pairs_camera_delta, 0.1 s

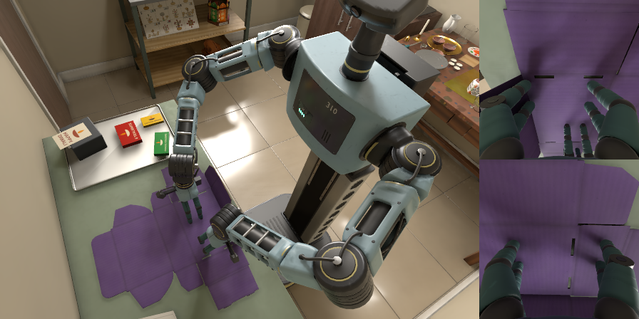R -179 148 1004, -7 59 80, -47 -73 49, 112, tips 19 -66 131, 19 68 131, -19 67 131, -19 -67 131. L -66 257 923, -16 46 87, -89 31 -33, 81, tips 19 48 131, 19 -49 131, -19 -47 131, -19 49 131. Base. Camera 1723, 7 -59 -81

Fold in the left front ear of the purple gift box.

R: position x=+2 y=+3 z=+9 rotation rx=+0.2 ry=+0.2 rz=-0.4 thumb thumb_x=+0 thumb_y=+0 thumb_z=+1 index index_x=+0 index_y=-3 index_z=+1 middle middle_x=+0 middle_y=-2 middle_z=+1 ring ring_x=+0 ring_y=+2 ring_z=+1 | L: position x=-11 y=+12 z=-22 rotation rx=-0.2 ry=-0.9 rz=+0.6 grip=+1 thumb thumb_x=+0 thumb_y=+1 thumb_z=+0 index index_x=+0 index_y=+0 index_z=+0 middle middle_x=+0 middle_y=-3 middle_z=-1 ring ring_x=+0 ring_y=+0 ring_z=+0 | base forward=+0 left=+0 turn_left=+0.0
